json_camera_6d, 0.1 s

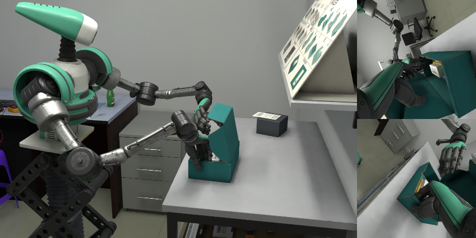R 72 163 1407, 29 93 24, 18 -30 94, 6, tips 15 34 124, 21 55 126, 4 55 125, -12 54 121, -27 52 109. L 136 36 1532, 59 62 -52, 77 -24 59, 61, tips 15 -9 124, 21 -86 125, 4 -86 125, -13 -87 122, -27 -88 110. Base. Camera 636, -1 -95 -30
{"right": {"position": [0.072, 0.163, 1.407], "rotation": [-0.940, 0.225, 0.255, 0.183, -0.298, 0.937], "gripper": 0.006, "thumb": [0.015, 0.034, 0.124], "index": [0.021, 0.055, 0.126], "middle": [0.004, 0.055, 0.125], "ring": [-0.012, 0.054, 0.121], "little": [-0.027, 0.052, 0.109]}, "left": {"position": [0.136, 0.036, 1.532], "rotation": [-0.239, 0.749, 0.618, 0.769, -0.242, 0.591], "gripper": 0.061, "thumb": [0.015, -0.009, 0.124], "index": [0.021, -0.086, 0.125], "middle": [0.004, -0.086, 0.125], "ring": [-0.013, -0.087, 0.122], "little": [-0.027, -0.088, 0.110]}, "base": [0.000, 0.000, 0.000]}

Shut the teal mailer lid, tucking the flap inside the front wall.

{"right": {"position": [0.072, 0.165, 1.407], "rotation": [-0.941, 0.223, 0.254, 0.182, -0.298, 0.937], "gripper": 0.000, "thumb": [0.017, 0.044, 0.122], "index": [0.021, 0.051, 0.124], "middle": [0.004, 0.053, 0.124], "ring": [-0.013, 0.052, 0.121], "little": [-0.027, 0.052, 0.109]}, "left": {"position": [0.136, 0.037, 1.531], "rotation": [-0.239, 0.748, 0.619, 0.770, -0.243, 0.590], "gripper": 0.059, "thumb": [0.014, -0.011, 0.124], "index": [0.021, -0.086, 0.125], "middle": [0.004, -0.086, 0.125], "ring": [-0.013, -0.086, 0.122], "little": [-0.027, -0.087, 0.109]}, "base": [0.000, 0.000, 0.000]}
